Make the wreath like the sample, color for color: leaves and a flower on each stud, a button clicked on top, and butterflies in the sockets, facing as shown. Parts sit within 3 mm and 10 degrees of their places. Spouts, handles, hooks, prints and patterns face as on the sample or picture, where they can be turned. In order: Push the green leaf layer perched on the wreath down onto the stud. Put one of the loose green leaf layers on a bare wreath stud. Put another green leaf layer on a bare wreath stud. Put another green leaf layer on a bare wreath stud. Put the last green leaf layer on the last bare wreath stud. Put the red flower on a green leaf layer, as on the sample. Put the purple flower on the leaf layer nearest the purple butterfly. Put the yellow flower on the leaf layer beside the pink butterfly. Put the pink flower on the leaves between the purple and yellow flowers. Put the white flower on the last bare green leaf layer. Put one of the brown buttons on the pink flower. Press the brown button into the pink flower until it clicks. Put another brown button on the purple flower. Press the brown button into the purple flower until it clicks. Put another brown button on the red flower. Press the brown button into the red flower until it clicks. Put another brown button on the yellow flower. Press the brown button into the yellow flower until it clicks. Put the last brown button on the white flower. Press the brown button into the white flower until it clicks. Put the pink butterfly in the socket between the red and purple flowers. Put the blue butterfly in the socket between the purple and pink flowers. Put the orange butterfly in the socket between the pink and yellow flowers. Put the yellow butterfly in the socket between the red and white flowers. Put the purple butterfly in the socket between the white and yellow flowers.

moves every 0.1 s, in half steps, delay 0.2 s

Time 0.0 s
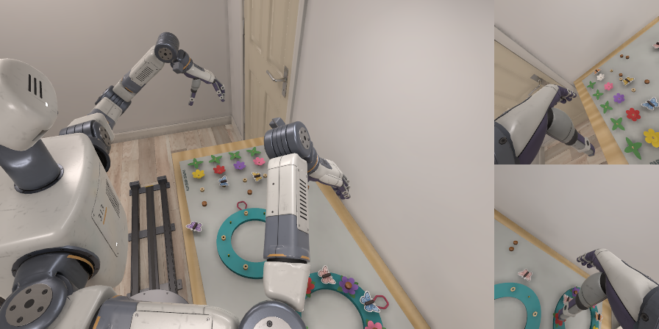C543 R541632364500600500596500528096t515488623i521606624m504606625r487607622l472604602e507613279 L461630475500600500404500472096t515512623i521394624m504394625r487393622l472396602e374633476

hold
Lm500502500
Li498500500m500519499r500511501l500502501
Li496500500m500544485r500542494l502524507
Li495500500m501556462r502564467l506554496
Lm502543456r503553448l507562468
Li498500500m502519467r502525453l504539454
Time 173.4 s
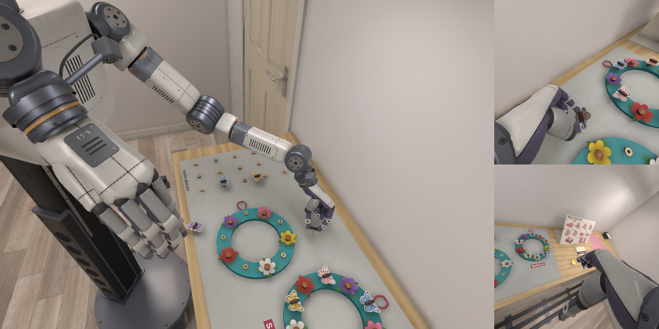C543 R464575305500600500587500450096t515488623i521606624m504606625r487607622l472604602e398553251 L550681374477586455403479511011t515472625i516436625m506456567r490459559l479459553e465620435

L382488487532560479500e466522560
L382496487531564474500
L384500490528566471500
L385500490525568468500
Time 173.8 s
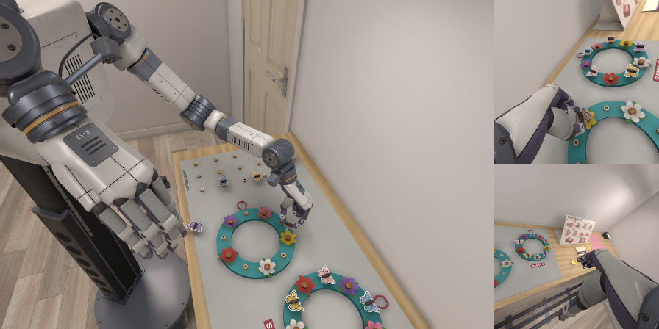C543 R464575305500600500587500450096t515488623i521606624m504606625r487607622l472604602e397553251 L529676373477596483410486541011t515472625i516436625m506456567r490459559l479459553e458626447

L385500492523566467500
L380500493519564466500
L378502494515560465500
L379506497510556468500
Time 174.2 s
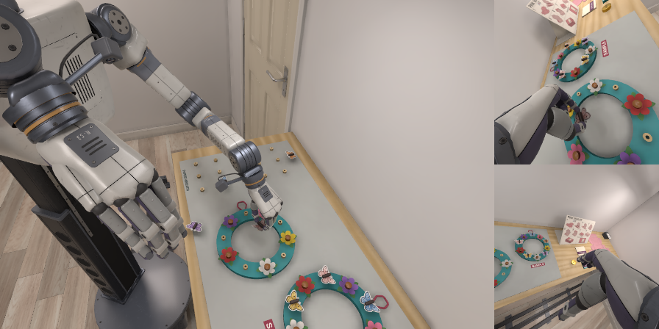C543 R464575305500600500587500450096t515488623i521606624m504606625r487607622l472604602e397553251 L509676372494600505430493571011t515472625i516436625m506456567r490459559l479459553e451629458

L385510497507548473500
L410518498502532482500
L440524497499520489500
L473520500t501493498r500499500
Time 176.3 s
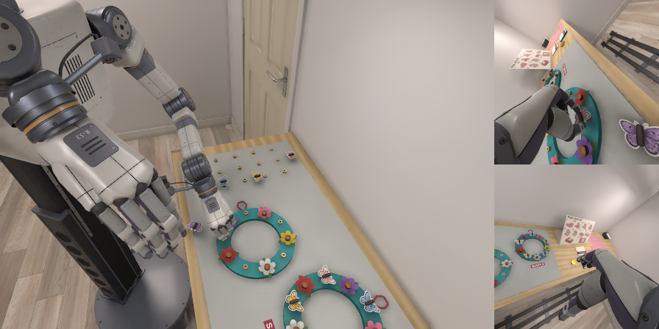C543 R464575305500600500587500450096t515488623i521606624m504606625r487607622l472604602e398553251 L479686371527596503468506595010t515471624i515436625m506456567r490458559l479459553e436632471

hold
hold
L499508502
Lt503494499
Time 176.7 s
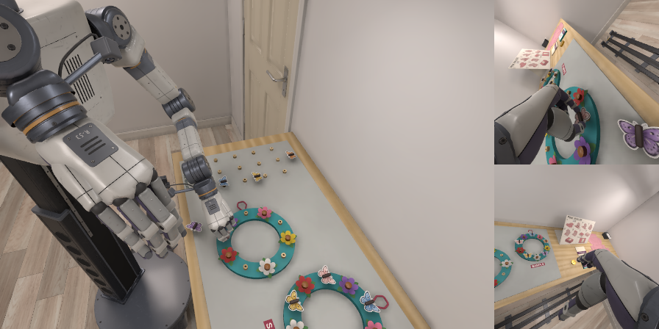C543 R463575305500600500587500450096t515488623i521606624m504606625r487607622l472604602e398553251 L479688371527596503468506595010t514471624i515436625m506456567r490458559l479459553e436632471

hold
L499506502t501497499i500503499
Lt499500500i500501500
L499504502t500502500i500498500
Lt500504500i500496500
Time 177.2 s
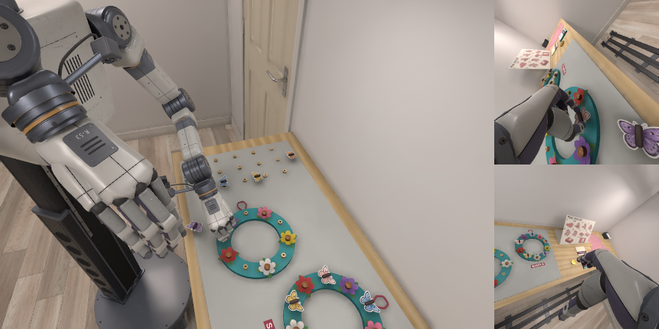C543 R463575305500600500587500450096t515488623i521606624m504606625r487607622l472604602e398553251 L479688371527596503468506595010t515471624i515436625m506456567r490458559l479459553e436632471

L499490502t501508500i500492500m500500502r500500502l500500501
L499470502t501508500i500491500r500502503
L501456515499506502500t501505500m500500502r500502504l500501502
L500460540501518504500t500501500i500498500m500500505r500502503
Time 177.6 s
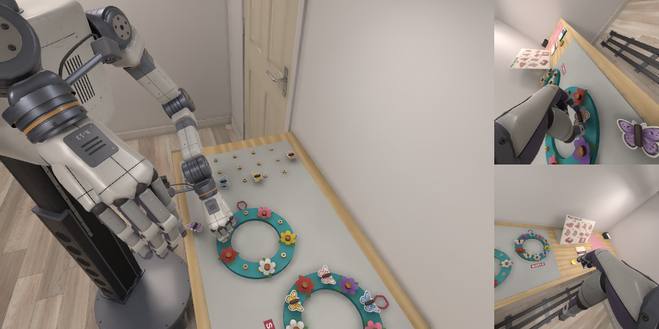C543 R464575305500600500587500450096t515488623i521606624m504606625r487607622l472604602e398553251 L479688371527596503468506595015t514474624i515433625m506456567r490458559l479459553e436632471

L497472568502536507500i500501500m500500505r500500502l501502503
L495486589501554509500r500500502l501502503
L497494594501564511500m500500502
L500498586503564511500r500500502l500500502
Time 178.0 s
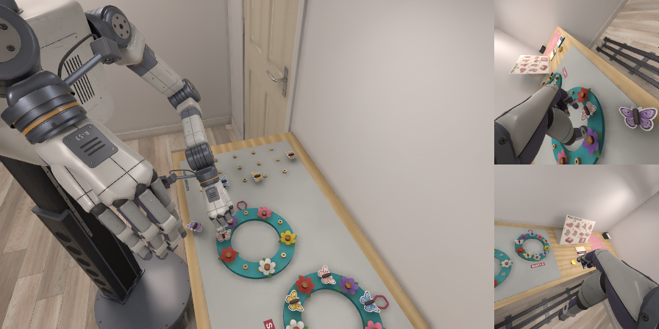C543 R463575304500600500587500450096t515488623i521606624m504606625r487607622l472604602e398553251 L479680378525597501480505598024t515480624i515426625m506456572r490461564l479460556e442625480

L502498578505562512500
L501500574506564513500
L501500574506568513500l500499501
L499500575507572511500
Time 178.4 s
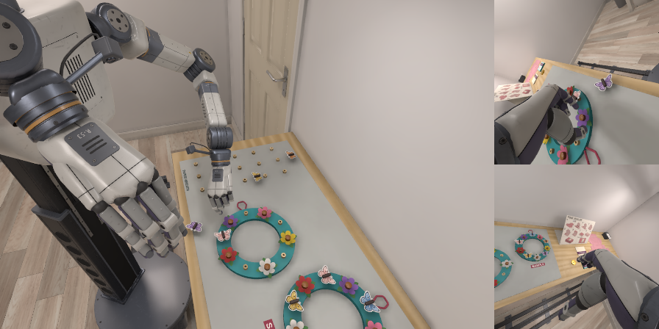C543 R464575305500600500587500450096t515488623i521606624m504606625r487607622l472604602e398553251 L478680395517598494522502598023t515480624i515427625m506456574r490460566l479462559e455604493

L496498577507572511500
L496500578510572509500
L496502583510572507500
L497506587511570506500
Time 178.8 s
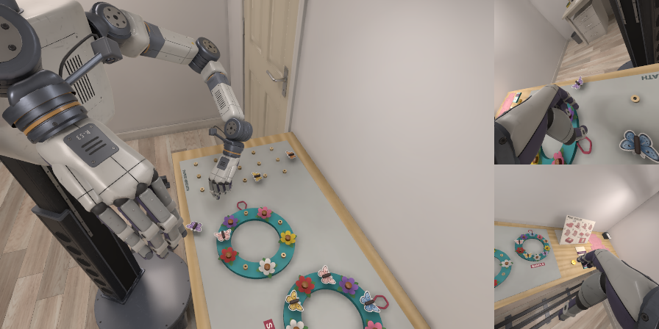C543 R464575305500600500587500450096t515488623i521606624m504606625r487607622l472604602e398553251 L477679407508599493558501581023t515480624i515427625m506456574r490460566l479461560e459597495

L497510587511564504500
L496520572510546503500
L497524549508528502500
L498518525
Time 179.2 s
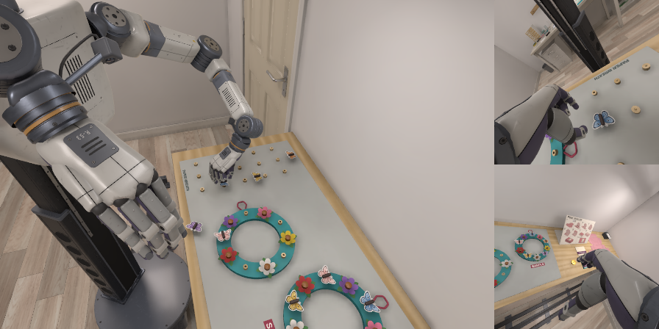C543 R464575305500600500587500450096t515488623i521606624m504606625r487607622l472604602e398553251 L476680426501600497591500541023t515480624i515427625m506456574r490460566l479461560e461595494

hold
hold
hold
L501520496501502498500
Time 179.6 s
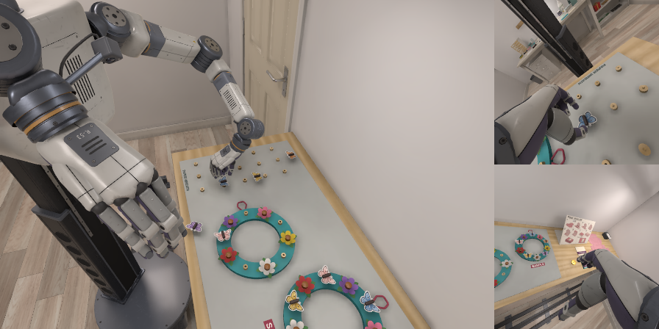C543 R464575305500600500587500450096t515488623i521606624m504606625r487607622l472604602e398553251 L476683433500600500595500530023t515480624i515427625m506456574r490460566l479461560e461595494

L502538494
L499542496
L501530498
hold
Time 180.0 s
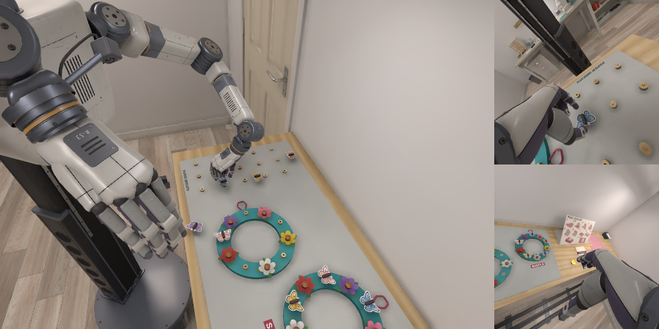C543 R464575305500600500587500450096t515488623i521606624m504606625r487607622l472604602e398553251 L476687432501600500596499529023t515480624i515427625m506456574r490460566l479461560e462597492

L500504500
hold
hold
Lt501496500i500505500
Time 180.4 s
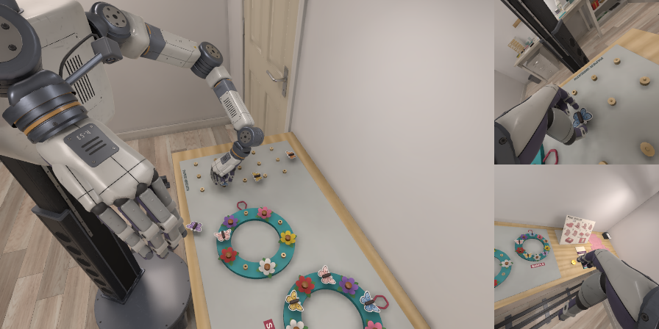C543 R464575305500600500587500450096t515488623i521606624m504606625r487607622l472604602e398553251 L476691432501600500596499529023t515480624i515427625m506456574r490460566l479461560e462599490

hold
Lt500496500i500505500
Lt500497500i500505500
Lt500497500i500505500
Lt500497500i499500500
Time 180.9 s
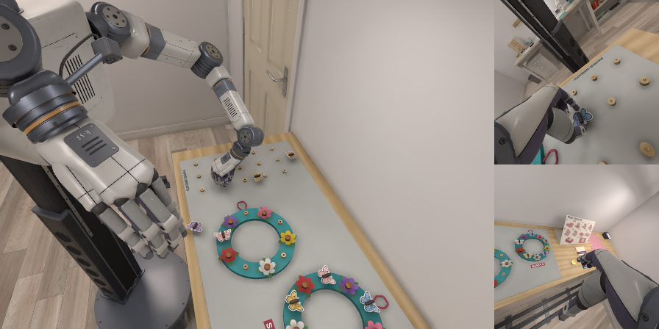C543 R464575305500600500587500450096t515488623i521606624m504606625r487607622l472604602e398553251 L476691432501600500596499529018t515476624i515431626m506456574r490460566l479461560e462599491

Lt500497500
Lt500498500i500505499
Lt500496499i501508498m500500497r500500498l500500497
Lr500500497
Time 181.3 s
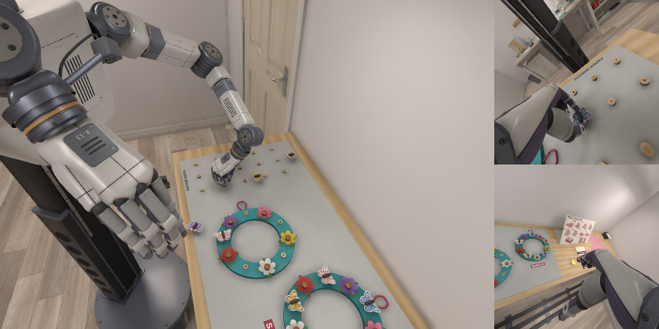C543 R464575305500600500587500450096t515488623i521606624m504606625r487607622l472604602e398553251 L476691432501600500596499529014t515474624i515432626m506456574r490460566l479461560e462599491

L500500500t500495499i501506499m500500497
L502496501m500500497r500500497l501500498
L502484501m500500497r500500497l501499498
L502468501t500495499m500500497l500499498
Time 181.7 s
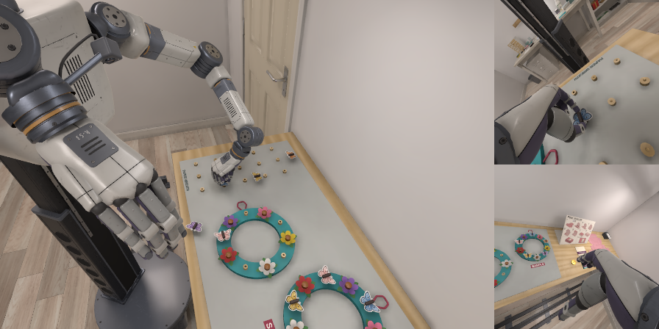C543 R464575305500600500587500450096t515488623i521606624m504606625r487607622l472604602e398553251 L476691432501600500596499529012t515473624i515436625m507456571r490460564l479461557e462599491

L504454493500490500500
L511442478500474500500t501494499i501506499m500500498r500499499l500499498e503472518
L520446464499454502500e501476515
L529460450499438502500e499486510
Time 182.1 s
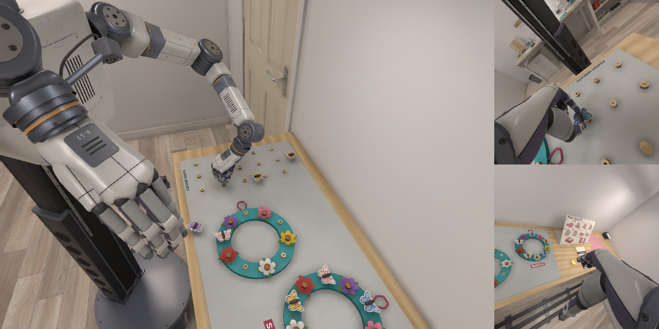C543 R464575305500600500587500450096t515488623i521606624m504606625r487607622l472604602e398553251 L476685431501600500595499531011t515473624i515436625m507456568r490460561l479460555e461597493

L533478443500428500500r499499499
L534490441500422500500
L532496445498422499500
L532500447498422499500
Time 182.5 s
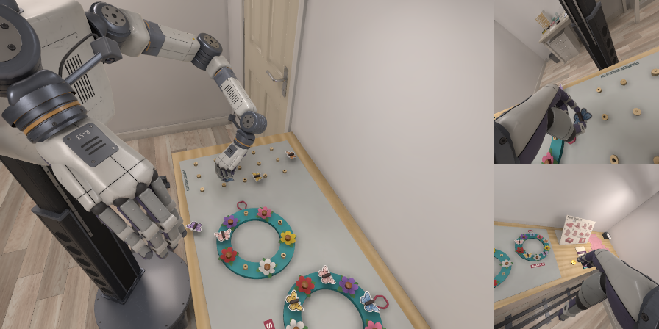C543 R464575305500600500587500450096t515488623i521606624m504606625r487607622l472604602e398553251 L481677423500600501576499564011t516472624i516436626m507456566r490459560l479459553e461594495

L530500447498422499500
L530502445500422500500
L533504443501424498500e505506491
L535506438501424498500
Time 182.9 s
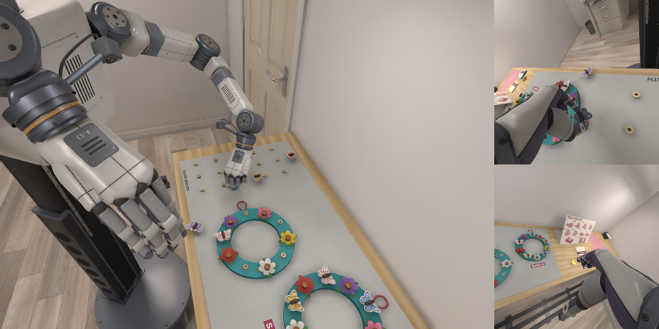C543 R464575305500600500587500450096t515488623i521606624m504606625r487607622l472604602e398553251 L488676412499600501533499594011t516472624i516436626m507456566r490459559l479459553e459595496

L535510438499434497500e500536475
L530520447498448499500e491552468
L520524462498466499500
L510516482
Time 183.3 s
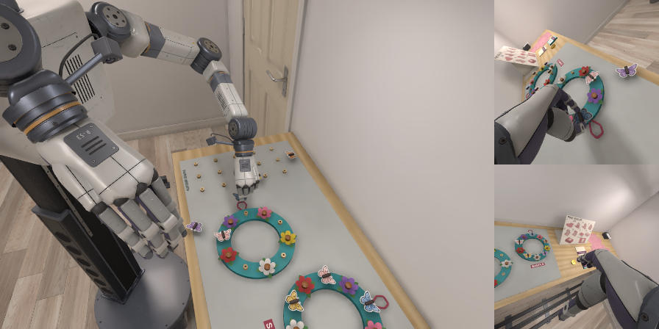C543 R464575305500600500587500450096t515488623i521606624m504606625r487607622l472604602e398553251 L494677400499600501484499599011t516472624i516436626m507456566r490459559l479459553e460598493

L504506495
L500500500501500498500
hold
hold
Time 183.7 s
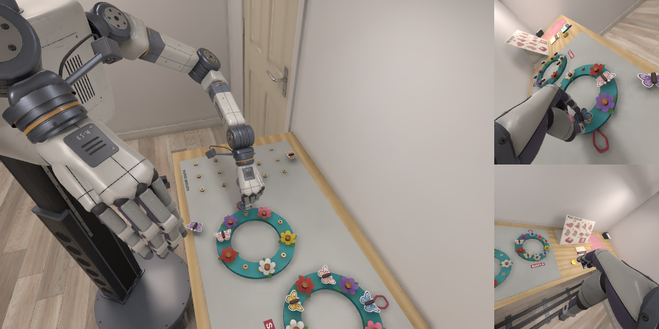C543 R464575305500600500587500450096t515488623i521606624m504606625r487607622l472604602e398553251 L497680396499600500469500595011t516472624i516436626m507456566r490459559l479459553e459604489

L503512499498500493500
L503524499495500488500
L500526500495500490500
L499520502
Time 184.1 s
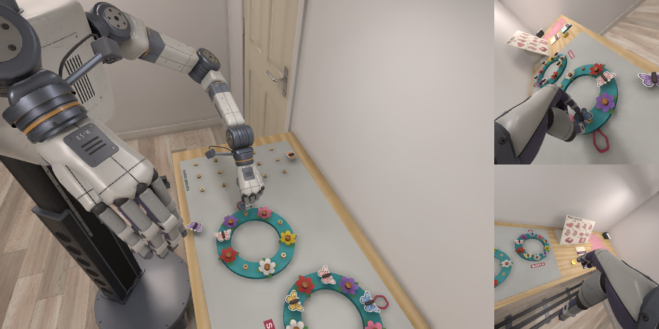C543 R464575305500600500587500450096t515488623i521606624m504606625r487607622l472604602e398553251 L497681395501600500469501595011t516472624i516436626m507456566r490459559l479459553e459605489

L500516500
L500516500
L500512500
Lt501496499
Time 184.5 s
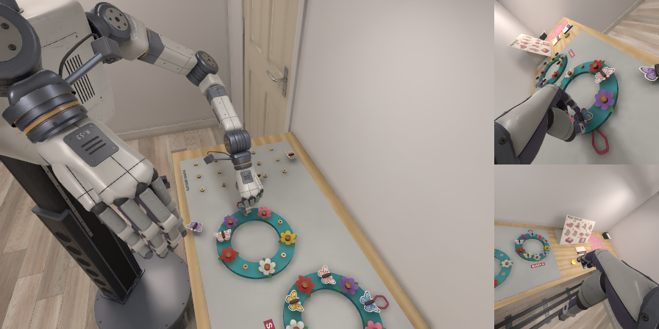C543 R464575305500600500587500450096t515488623i521606624m504606625r487607622l472604602e398553251 L498685395506600497470504595011t516472624i516436626m507456566r490459559l479459553e457607489

hold
hold
L500508500t501495499i500505499
L500516500
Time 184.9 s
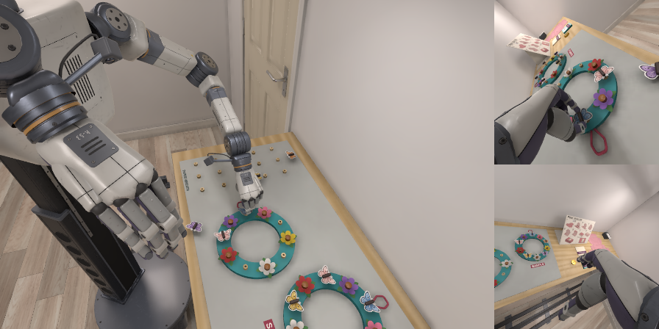C543 R464575305500600500587500450096t515488623i521606624m504606625r487607622l472604602e398553251 L498687395506600497470504595011t516472624i516436626m507456566r490459559l479459553e457607488

hold
hold
hold
Lt500497500i500504499
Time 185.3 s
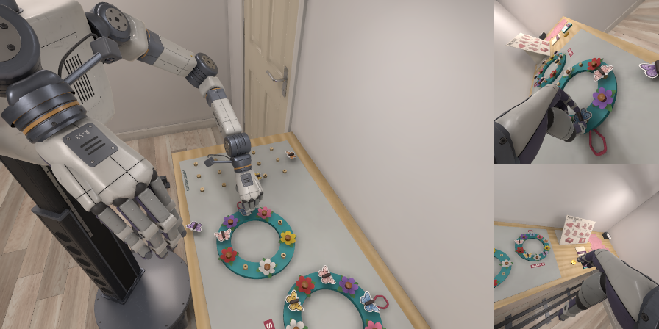C543 R463575305500600500587500450096t515488623i521606624m504606625r487607622l472604602e398553251 L498688395506600497469504595011t516472624i515436626m507456566r490459559l479459553e457608488

Lt500499500i500501500
L499504502t500501500i500499500
L499500502t500503500i500497500
L500482500t500505500i500495500
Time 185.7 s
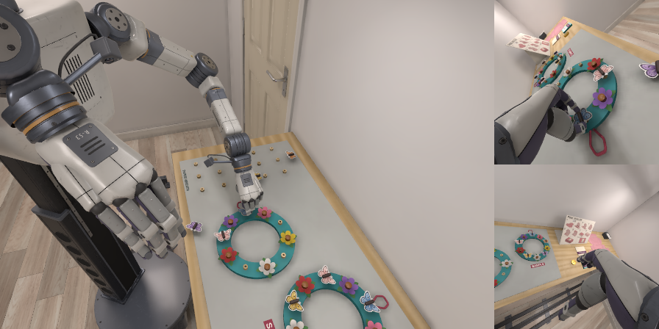C543 R463575305500600500587500450096t515488623i521606624m504606625r487607622l472604602e398553251 L498688395506600497469504595012t516473624i515436626m507456566r490459559l479459553e457608488

L503462503t500509500i500490499m500501503r500500502l500501502
L516456522500492500500t499504500i500492499m500502504r500502503l500500503
L530464550499484502500i500496500m500500506r501502503l500502505
L546478574499470502500m500499505r500501503
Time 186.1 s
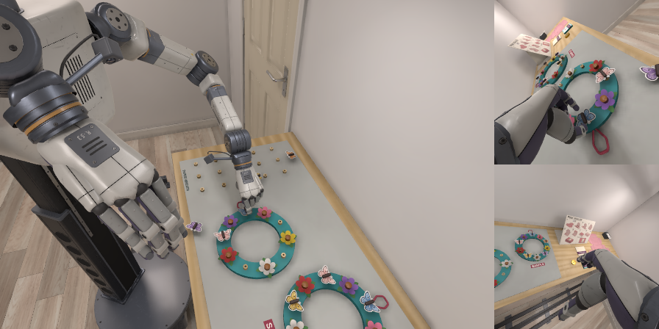C543 R464575305500600500587500450096t515488623i521606624m504606625r487607622l472604602e398553251 L498683396506600498469504595021t516479624i515429625m507457568r490459560l478459554e457606489

L555490589499456502500i500501500r500500502l501501503
L562498595501444503500i500501500r500500502
L563500598501438503500r500500502
L563500598501434503500l500500501
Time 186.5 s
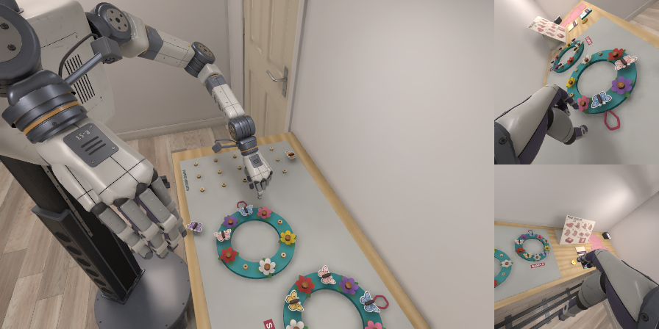C543 R464575305500600500587500450096t515488623i521606624m504606625r487607622l472604602e397553251 L507679411505600499448504585023t515479624i515427625m507456573r490461564l479461559e454601496

L561500597501430503500r500499501
L561500597499426502500r500499501
L562500595499426502500
L562500595499428502500
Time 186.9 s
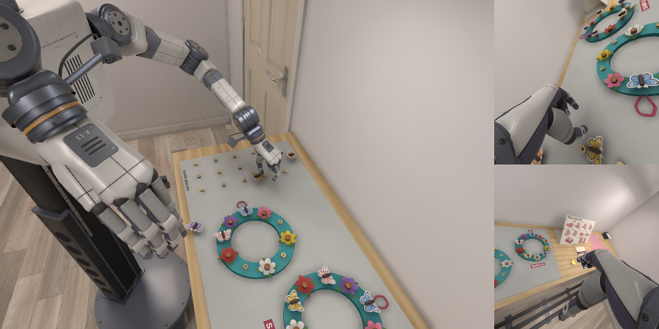C543 R464575305500600500587500450096t515488623i521606624m504606625r487607622l472604602e397553251 L519679430503600501416502554023t515479624i515427626m507456574r490460566l479461560e448601501

L563500598499428502500
L563502598499432502500e504512489
L561502597499436502500e511510485
L560504595500444500500
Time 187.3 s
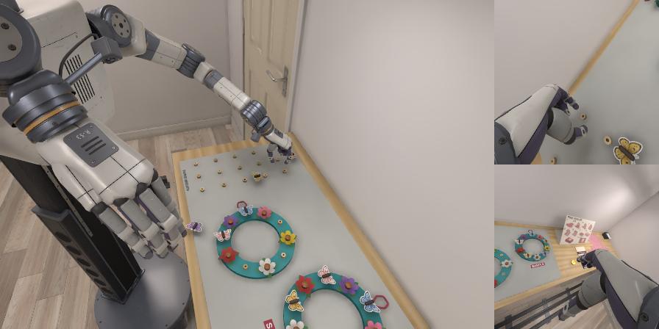C543 R464575305500600500587500450096t515488623i521606624m504606625r487607622l472604602e397553251 L531679449501600500400501507023t515479624i515427626m507456574r490460566l479461560e445604501

L556508587500454500500
L543518568500468500500
L530522545500480500500
L514518521
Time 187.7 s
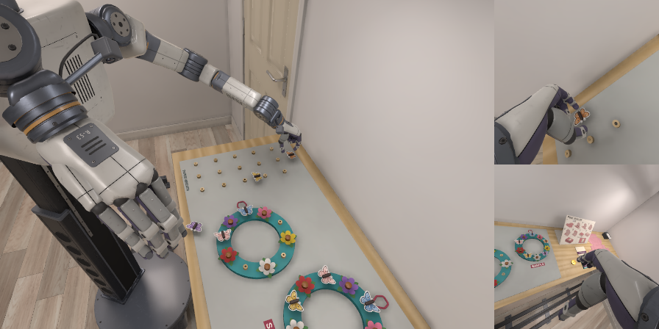C543 R464575305500600500587500450096t515488623i521606624m504606625r487607622l472604602e398553251 L542680468500600500404500472023t515479624i515427626m507456574r490460566l479461560e447606497

L506508508
hold
hold
hold
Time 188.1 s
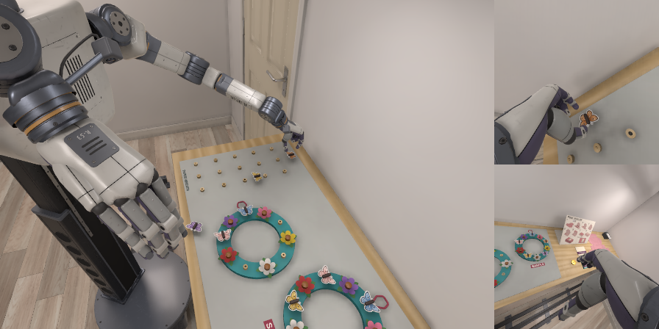C543 R464575305500600500587500450096t515488623i521606624m504606625r487607622l472604602e398553251 L545683472500600500406500466023t515479624i515427626m507456574r490460566l479461560e449608495

L501520498
L503540497502502501500
L504542495
L503530497
L500514500
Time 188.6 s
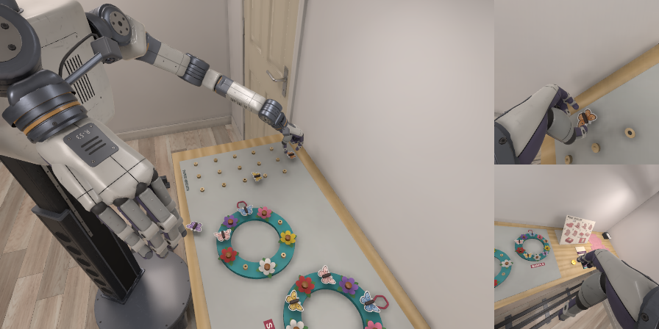C543 R464575305500600500587500450096t515488623i521606624m504606625r487607622l472604602e398553251 L545687472500600500406500467023t515479624i515427626m507456574r490460566l479461560e449610493

hold
hold
L500500500
hold
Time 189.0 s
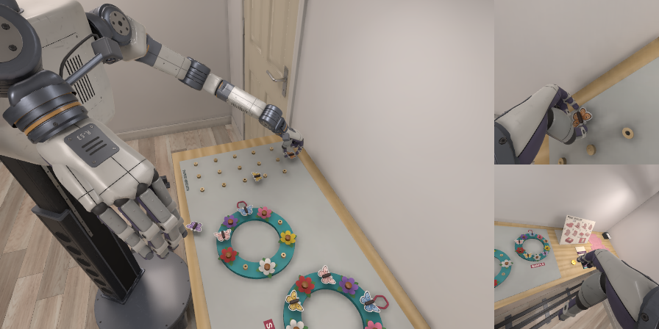C543 R464575305500600500587500450096t515488623i521606624m504606625r487607622l472604602e398553251 L546691471500600500406500467023t515479624i515427626m507456574r490460566l479461560e450612490

Lt500495500i500506500
hold
Li500506500
Lt500496500
Lt500498499i500504499
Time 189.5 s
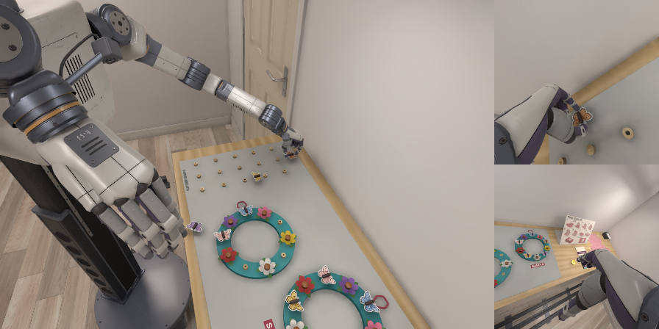C543 R464575305500600500587500450096t515488623i521606624m504606625r487607622l472604602e398553251 L546691471500600500406500467018t515476624i515431626m507456574r490460566l479461560e450612490

Lt500496499i501506498m500500497r500500497l500500497
L500500500
L500496500t500495499i500505499m500500497r500500497
L500484500m500500497r500500497l501499498
